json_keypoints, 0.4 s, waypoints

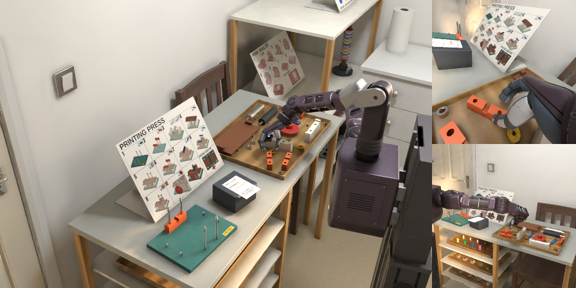R 395 -468 59, -10 41 -91, 97 24 0, 30, tips 13 18 104, 20 61 106, 5 61 105, -9 34 55, -18 33 50. Base. Camera 111 1154 1153, 25 -80 -55, -95 -30 0
{"arm": {"points": [407.0, -517.2, 167.7, 370.7, -473.7, 59.0, 419.4, -461.7, 59.0], "thumb": [13.0, 18.0, 104.5], "index": [19.9, 60.6, 105.5], "middle": [5.2, 60.8, 105.2], "ring": [-8.6, 33.5, 55.4], "little": [-17.7, 32.7, 49.8]}, "base": [0.0, 0.0, 0.000]}

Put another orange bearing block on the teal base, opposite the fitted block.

{"arm": {"points": [408.1, -515.9, 143.1, 371.2, -472.6, 34.5, 420.2, -460.1, 34.6], "thumb": [13.0, 18.1, 104.5], "index": [19.9, 61.4, 105.5], "middle": [5.2, 61.3, 105.3], "ring": [-8.7, 33.5, 55.4], "little": [-18.2, 32.4, 49.7]}}
